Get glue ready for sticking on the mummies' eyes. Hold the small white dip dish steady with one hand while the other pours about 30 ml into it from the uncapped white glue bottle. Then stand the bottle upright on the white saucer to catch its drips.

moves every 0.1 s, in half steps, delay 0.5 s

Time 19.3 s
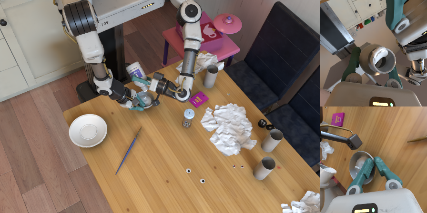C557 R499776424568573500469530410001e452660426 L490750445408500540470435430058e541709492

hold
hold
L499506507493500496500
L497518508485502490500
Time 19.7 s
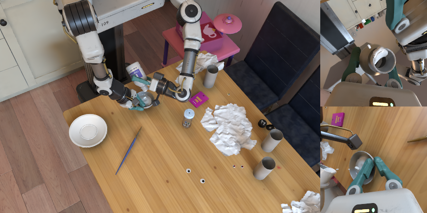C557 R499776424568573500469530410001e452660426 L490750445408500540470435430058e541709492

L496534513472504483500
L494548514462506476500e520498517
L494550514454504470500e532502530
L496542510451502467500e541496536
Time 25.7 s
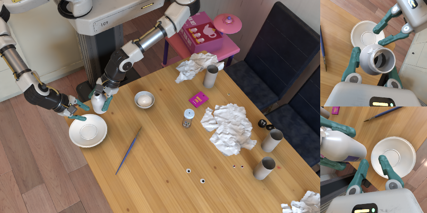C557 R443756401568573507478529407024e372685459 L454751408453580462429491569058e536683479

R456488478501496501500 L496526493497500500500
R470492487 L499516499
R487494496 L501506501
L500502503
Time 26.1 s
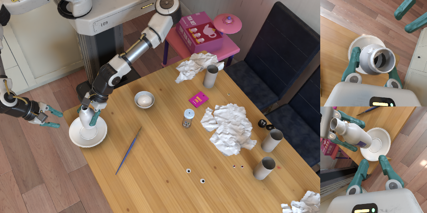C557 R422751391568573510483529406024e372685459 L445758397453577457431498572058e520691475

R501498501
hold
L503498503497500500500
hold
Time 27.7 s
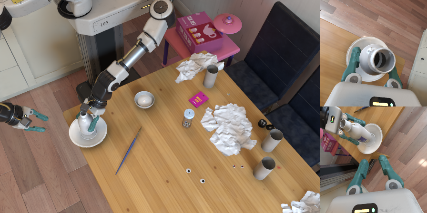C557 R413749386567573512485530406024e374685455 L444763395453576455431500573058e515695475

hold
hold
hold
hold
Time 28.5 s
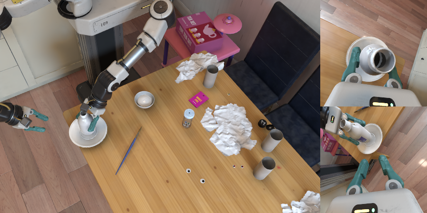C557 R413749386567573512485530406024e374685455 L444763395453576455431500573058e515695475

L501520504
L503518503
L500514503
L500508503
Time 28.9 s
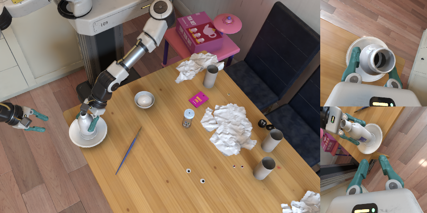C557 R413749386567573512485530406024e374685455 L444764395453576455431500573058e515695475

L500504503
hold
hold
hold
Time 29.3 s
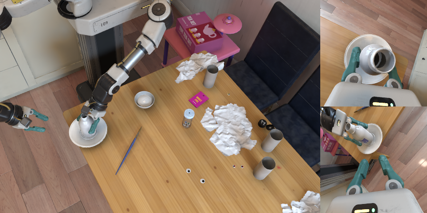C557 R413749386567573512485530406024e374685455 L444768395452576455431500573058e513698476

L501502504
L501504504
L500498503
hold
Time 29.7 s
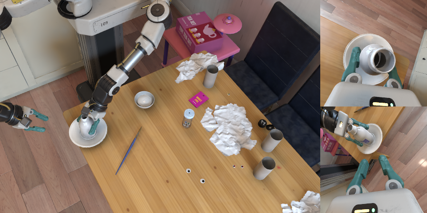C557 R413749386567573512485530406024e374685455 L444769395452576455431500573058e512699476

hold
hold
hold
hold
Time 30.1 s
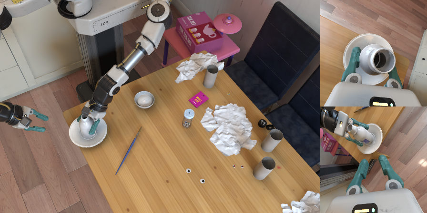C557 R413749386567573512485530406024e374685455 L444769395452575455431500572058e512699476

L501498504500500500514
hold
hold
hold
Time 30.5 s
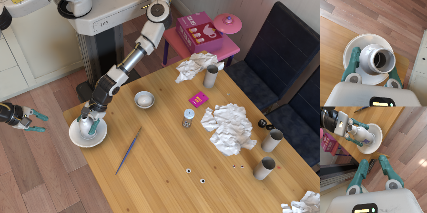C557 R413749386567573512485530406024e374685455 L444769395452576455431500573058e512699476

hold
hold
L501496501
L504490504
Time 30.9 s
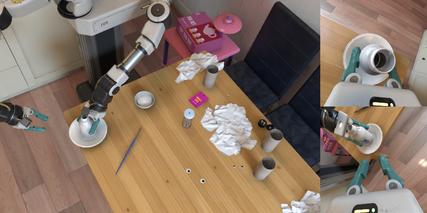C557 R413749386567573512485530406024e374685455 L444769395452576455431500573058e512699476

L508482511
L515472519
L525460523
L535446533
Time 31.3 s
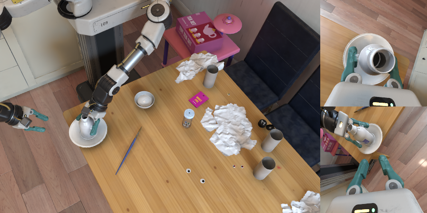C557 R413749386567573512485530406024e374685455 L444769395452576455431500573072e512699476

L541436541
L541436541501502499500
L535444536
L524458527
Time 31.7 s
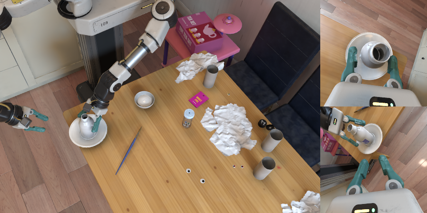C557 R413749386567573512485530406024e374685455 L445766397452576455431500572072e517696476

L514472517
L506486509
hold
hold
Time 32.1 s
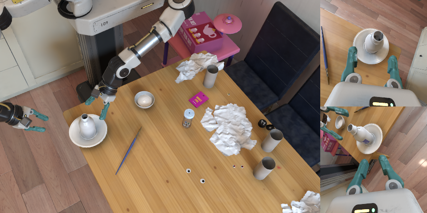C557 R413749386567573512485530406024e374685455 L453755404453576455431500573072e531686477

hold
hold
hold
hold
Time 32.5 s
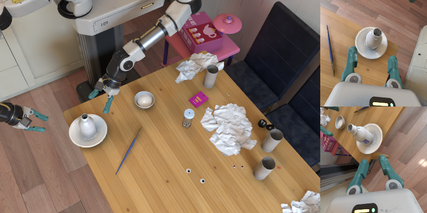C557 R413749386567573512485530406024e374685454 L457749407453576456432500573072e536681480

hold
hold
hold
hold
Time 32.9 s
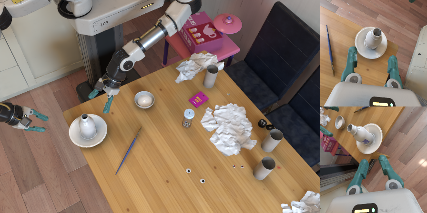C557 R413749386567573512485530406024e374685455 L457749407453576456432500573072e536681480

hold
hold
hold
hold
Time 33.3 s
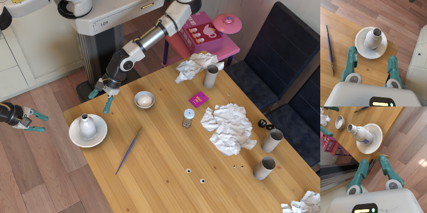C557 R413749386567573512485530406024e374685455 L457749407453576456432500573072e536681480

hold
hold
hold
hold
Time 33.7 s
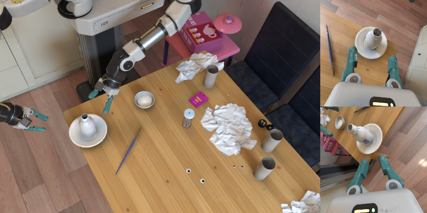C557 R413749386567573512485530406024e374685455 L457749407453576456432500573072e536681480

hold
hold
hold
hold
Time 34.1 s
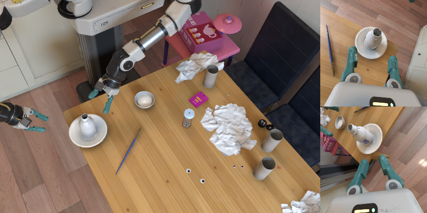C557 R413749386567573512485530406024e374685455 L457749407453576456432500573072e536681480

done
